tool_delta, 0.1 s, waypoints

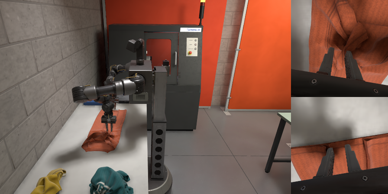R -326 900 1831, -6 100 0, 100 6 -1, 24. L -282 857 1350, -1 100 1, -100 -1 4, 24. Base. Camera 934, 0 39 92, 100 -1 0

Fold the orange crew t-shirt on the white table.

R498503489502500500500 L509508490500500499500 B500500500
